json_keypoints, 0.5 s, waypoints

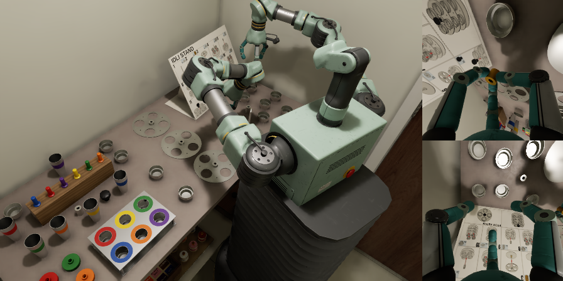R 625 -248 216, 0 0 -100, 0 100 0, 74, tips 0 -45 146, 39 23 147, -39 22 147. L 543 -10 107, 44 31 -84, -68 -50 -54, 14, tips 0 15 133, 13 -7 147, -13 -7 147. Base. Camera -311 625 969, 57 -40 -72, -54 -84 4
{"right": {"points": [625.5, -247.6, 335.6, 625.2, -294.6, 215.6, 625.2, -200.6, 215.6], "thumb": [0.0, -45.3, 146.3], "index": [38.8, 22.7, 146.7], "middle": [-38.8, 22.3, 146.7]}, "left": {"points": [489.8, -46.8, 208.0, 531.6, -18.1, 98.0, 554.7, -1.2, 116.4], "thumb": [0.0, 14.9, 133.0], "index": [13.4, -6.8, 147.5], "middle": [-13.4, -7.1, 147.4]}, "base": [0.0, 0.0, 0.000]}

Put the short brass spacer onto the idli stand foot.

{"right": {"points": [625.6, -247.5, 335.6, 625.3, -294.9, 215.6, 625.3, -200.5, 215.5], "thumb": [0.0, -45.4, 146.3], "index": [39.1, 22.9, 146.7], "middle": [-38.7, 22.9, 146.7]}, "left": {"points": [371.5, -87.1, 292.6, 421.6, -60.6, 186.3, 436.4, -52.6, 197.2], "thumb": [0.0, 14.8, 132.8], "index": [3.1, -3.8, 142.6], "middle": [-2.8, -4.2, 142.5]}}
